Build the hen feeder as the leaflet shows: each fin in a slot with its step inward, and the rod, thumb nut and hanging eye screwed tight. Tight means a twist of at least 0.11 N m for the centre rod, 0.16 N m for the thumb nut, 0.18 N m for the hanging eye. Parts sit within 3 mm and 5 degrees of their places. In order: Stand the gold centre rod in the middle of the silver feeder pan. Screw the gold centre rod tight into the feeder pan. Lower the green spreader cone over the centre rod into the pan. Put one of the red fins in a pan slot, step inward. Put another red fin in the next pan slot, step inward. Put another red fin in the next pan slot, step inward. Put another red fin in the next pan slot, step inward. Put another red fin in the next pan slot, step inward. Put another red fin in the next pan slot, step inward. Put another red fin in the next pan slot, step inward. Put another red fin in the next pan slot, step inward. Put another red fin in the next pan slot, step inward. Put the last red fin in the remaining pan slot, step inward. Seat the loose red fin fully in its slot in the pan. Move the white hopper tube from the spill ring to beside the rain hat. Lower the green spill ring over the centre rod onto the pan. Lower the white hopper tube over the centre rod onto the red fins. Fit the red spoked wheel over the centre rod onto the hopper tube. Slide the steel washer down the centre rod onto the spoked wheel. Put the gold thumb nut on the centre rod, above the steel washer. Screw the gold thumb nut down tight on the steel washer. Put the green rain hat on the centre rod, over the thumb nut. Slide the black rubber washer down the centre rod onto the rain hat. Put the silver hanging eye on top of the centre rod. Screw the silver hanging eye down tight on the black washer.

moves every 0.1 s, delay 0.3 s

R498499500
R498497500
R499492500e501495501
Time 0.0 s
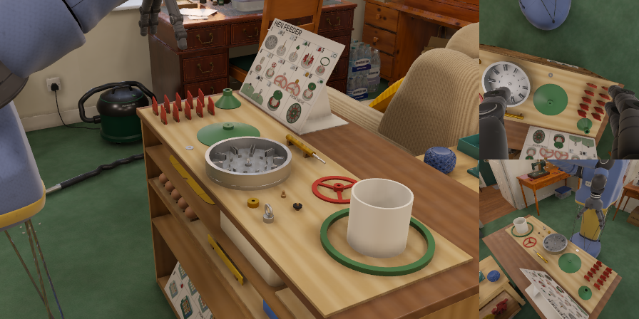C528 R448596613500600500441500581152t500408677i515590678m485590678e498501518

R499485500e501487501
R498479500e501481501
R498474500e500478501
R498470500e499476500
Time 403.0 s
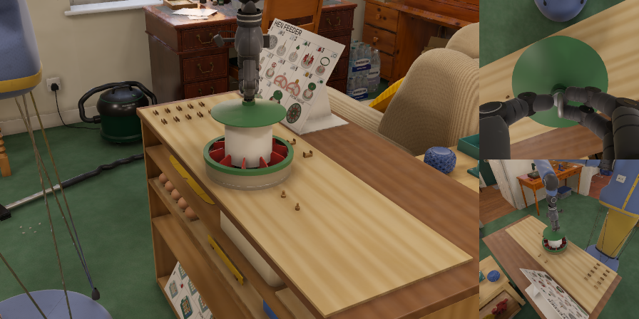C528 R504625575500600500510500599012t500481658i515518659m485513660e500510473

R498500500500549500500e499504497
R498500500500540500500
R498499500500522499500
hold
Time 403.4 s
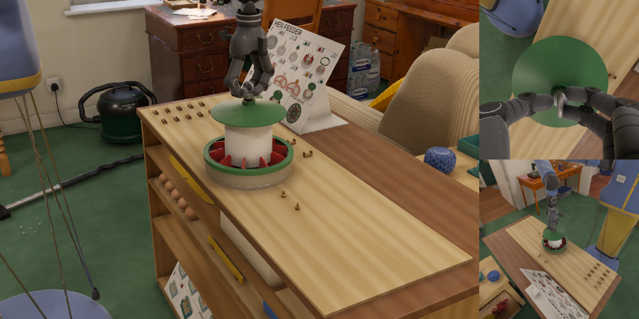C528 R503625575500600500572501570012t500481658i515517659m485513660e500508473

hold
R498500500500499500500t500505498i500494497m500498499e500498501
R498500500500498500500t500502499i500498499m500499499e499492501
R499500500500495500500t500499500i500501500m500501500e499492503
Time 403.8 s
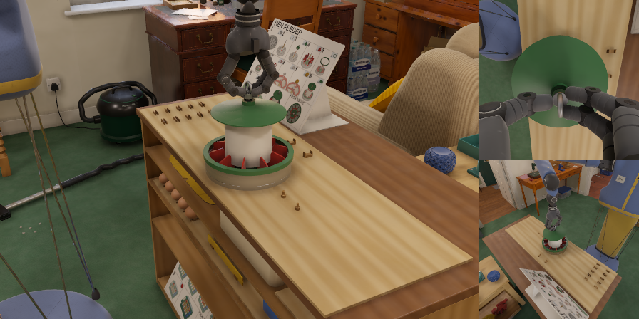C528 R503625575500600500592500539012t500481658i515517659m485513660e500509473

R498500500500490500500t500498500i500502500m500502500e499493502
R499499500500475500500t500496500i500503500m500504500
R499499501500459500500t500495500i500504500m500505500e499494501
R498499501499451500500t500495500i500506500m500511500
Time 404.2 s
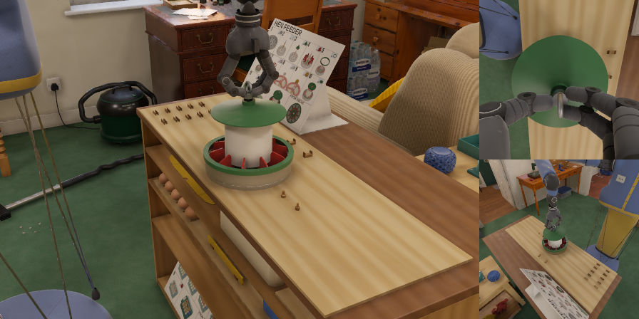C528 R503625575500600500591500541013t500481658i515518659m485513659e500506474

R498498501499450500500t500497501i500504501m500509501
R498498501500450500500m500506501e499495500
R499498500500450500500
R499498500500450500500e499495501
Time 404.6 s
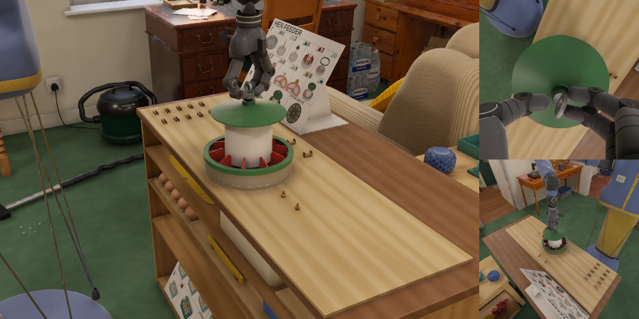C528 R503626575500600499558501581023t500475658i515522659m485519659e500503475

R499499500500450500500
R499499500500450500500e499496502
R498499501499450500500
R498498501500450500500e499494502
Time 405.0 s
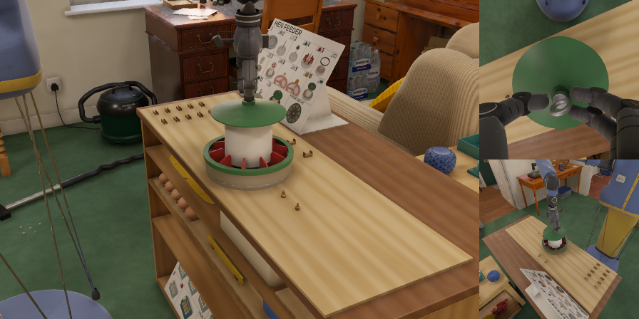C528 R503625575500600499499501600029t500474659i515525660m485525660e499500476

R498498501500451500500
R498498500500453500500e499502497
R499499500500452500500
R499499500500451500500
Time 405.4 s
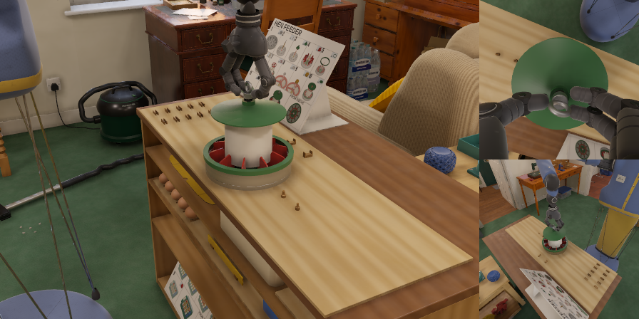C528 R503626575500600499425500567029t500474659i515525660m485525660e499498477

R499498501500450500500
R498498501499450500500e500494503
R498498501500450499500
R498498501500449500500e499493501
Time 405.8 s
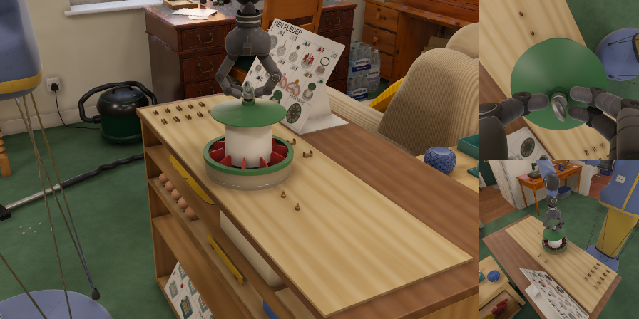C528 R503626575500600500400500503029t500474659i515525660m485525660e499497476

R498499500500449500500
R499499500500450500500e499494502
R499499500500450500500
R499498501500450500500
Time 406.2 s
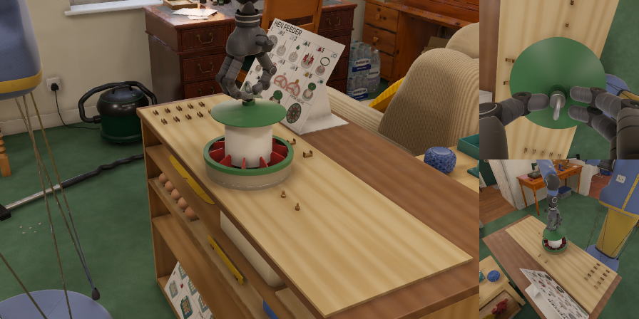C528 R503626575500600499424500435029t500474659i515525660m485525660e499495478

R498499500500450500500e498494501
R499499500500450500500
R499498501500450500500
R498498501500450500500e499494502
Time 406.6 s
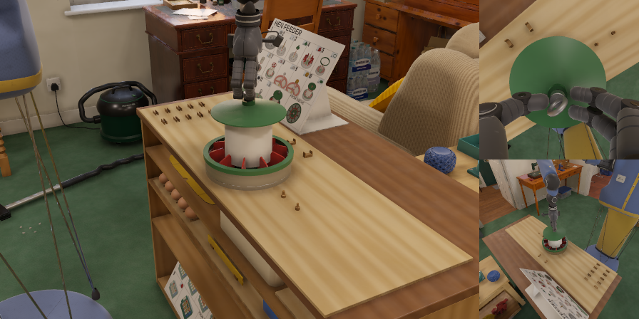C528 R503625575500600500488500401029t500474659i515525660m485525660e498492479

R498499500500450500500
R499498500500450500500
R499499500500450500500e499494503
R499498501500453500500
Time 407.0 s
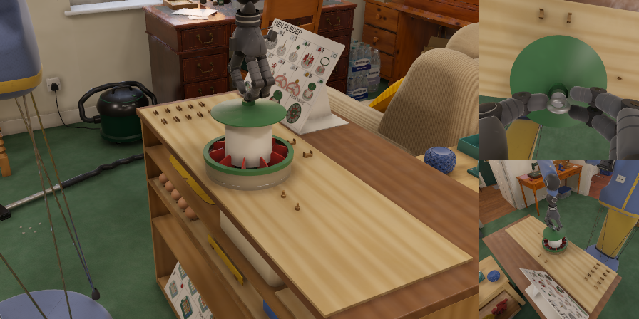C528 R503626575500600500550500413029t500474659i515525660m485525660e498488480

R498498501500470500500
hold
hold
hold
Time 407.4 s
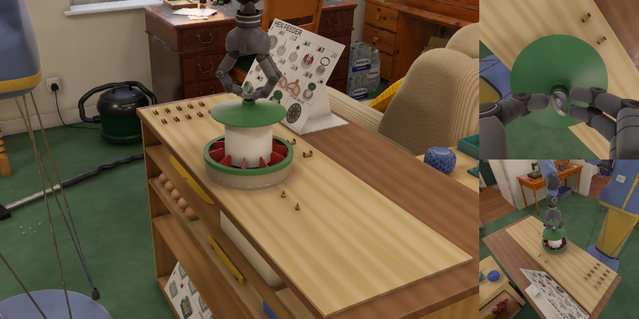C528 R503625575500600500597500476029t500474659i515525660m485525660e497485482

R499500501t500507500i500495500m500495500
R499501501500501500500e502512496
R499502501500502500500i500495500m500495500e503517494
R499502501t500498500i500495500m500495500e503516494
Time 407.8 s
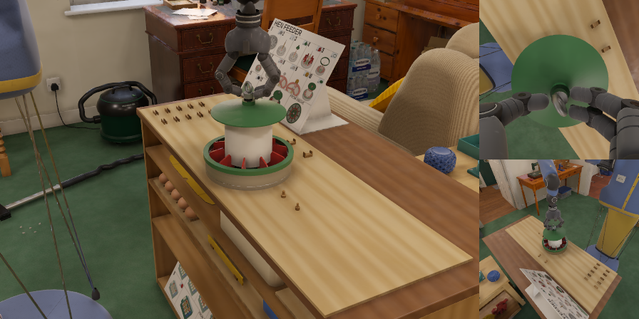C528 R503626575500600500599500486028t500474659i515525660m485525660e497485482

R500502501500502499500i500495500m500495500e502511497
R500503501500503499500i500499500m500495500
R499501501500507500500i500501500m500495500
R498498501500513500500m500495500
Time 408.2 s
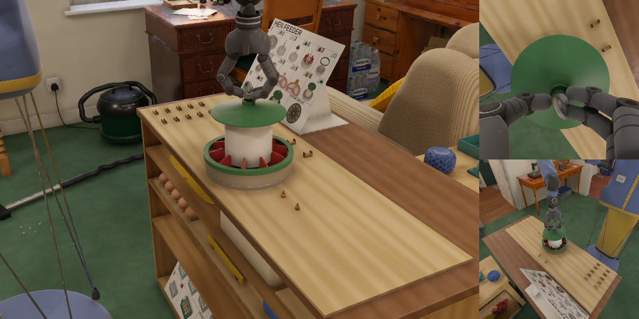C528 R503627575500600500599500484019t500478659i515518660m485518660e498489481

R498498501500528500500m500495500
R499499501500542500500t500506498i500496499m500497498e501507497
R499499501500548500500t500510496i500493497m500495496
R498498501500550499500t500514493i500490495m500492494
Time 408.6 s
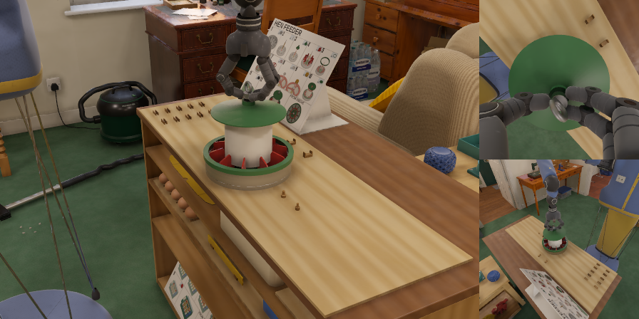C528 R503627575500600500595500469018t500476659i515518660m485514661e498491480

R499498501500550499500e501509496
R500498500500550500500t500512494i500491496m500491496
R500497500500550500500
R500497500500550500500e501509497
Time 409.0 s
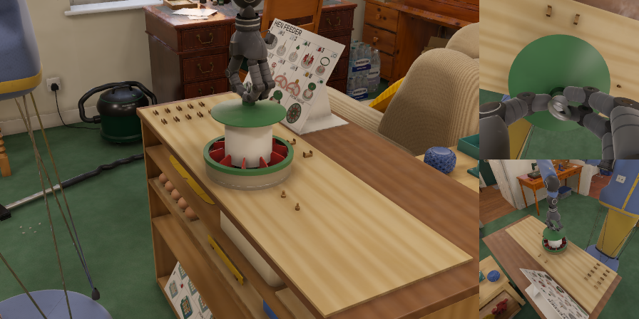C528 R503628575500600500553500415011t500480658i515515659m485512659e499494479

R500498500500551500500
R500498500500550499500e500506495
R499498499500550499500
R499498500500548500500
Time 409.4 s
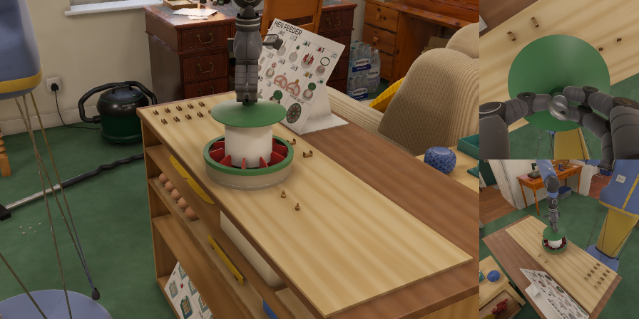C528 R503628575500600499482499402011t500480659i515514659m485511660e499497478

R500498499500547500500e500501498
R499498499500547500500e499495498
R499498499500548499500
R499498499500550499500
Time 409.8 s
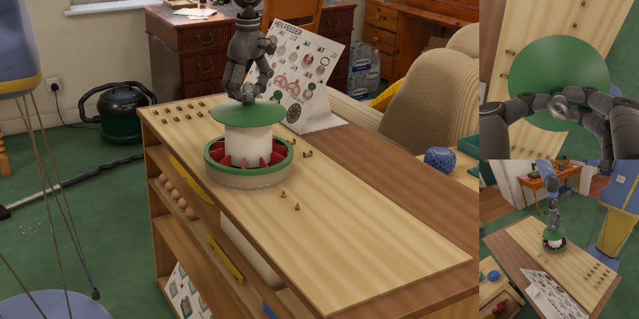C528 R503628576500600499422499438011t500480659i515514659m485511659e500500477

R499498499500550500500e500507494
R499498499500550500500
R498498499500550499500
R498498499500550499500e500508495
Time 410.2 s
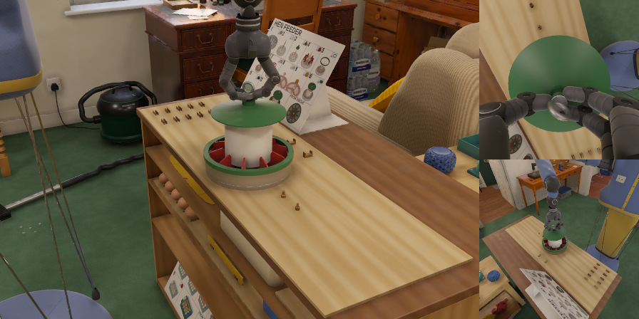C528 R503628576500600499400500504011t500480659i515514659m485511659e500501477

R498498499500550500500
R498498500500550500500e500506494
R498498500500551500500
R498498500500550499500
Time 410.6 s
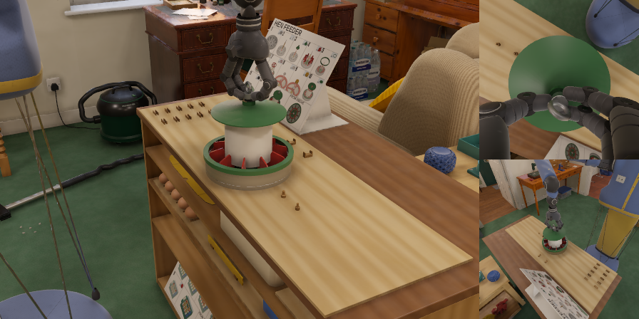C528 R503628575500600499422501563011t500480659i515514659m485511659e500503477

R498498500500550499500e500507495
R498498500500550500500
R498498501500550500500e500506496
R498498501500550500500
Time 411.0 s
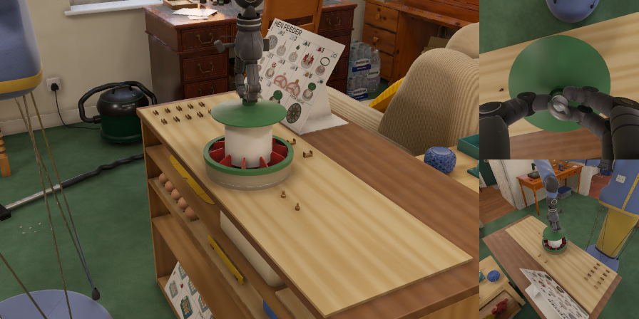C528 R503628575500600499493501600011t500480659i515514659m485511659e500506475

R498498501500551499500t500512493i500491495m500493497e500507497
R498498501500550499500
R498498501500547500500e499504496
R499498501500529500500
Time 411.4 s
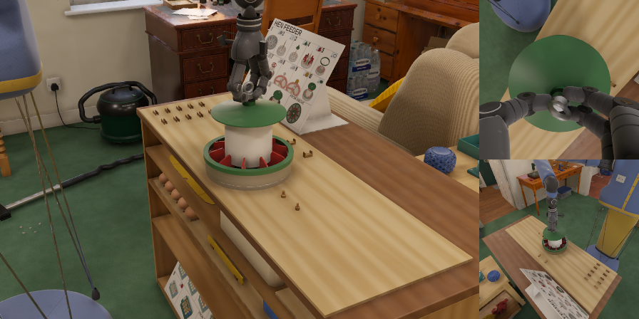C528 R503628575499600499562501579010t500480659i515514659m485511659e500508475

R499498501500512500500
Rt500511494i500492496m500494498
Rt500509495i500494497m500495499
Rt500508496i500495497m500496499
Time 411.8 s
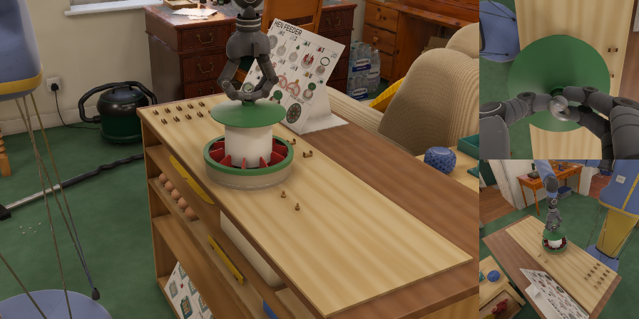C528 R503628575500600499593500536011t500480659i515514659m485511659e500510474

R499498501500499500500t500503499i500498499m500498500
R499498501500498500500t500499500i500501500m500501500e499492501
R499498501500495500500t500498500i500502500m500502500e499487503
R498499501500490500500t500497500i500503500m500504500e499488503
